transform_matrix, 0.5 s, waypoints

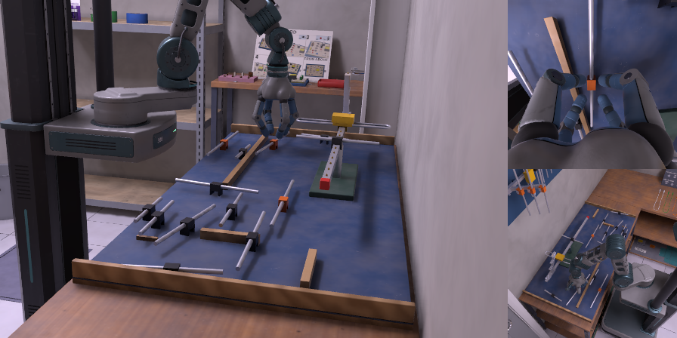R 442 214 67, 0 1 -100, 57 -82 0, 37, tips 0 -28 157, 28 0 157, 0 28 157, -28 0 157. Base. Camera 696 -1388 445, -18 94 -29, 98 20 3
matrix: 0.821 0.572 0.003 0.442 0.572 -0.821 0.006 0.214 0.006 -0.003 -1.000 0.067; gripper: 0.037; thumb: 0.000 -0.028 0.157; index: 0.028 0.000 0.157; middle: 0.000 0.028 0.157; ring: -0.028 0.000 0.157
base: 0.000 0.000 0.000

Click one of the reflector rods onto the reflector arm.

matrix: 0.821 0.571 -0.003 0.441 0.571 -0.821 -0.006 0.211 -0.006 0.004 -1.000 0.040
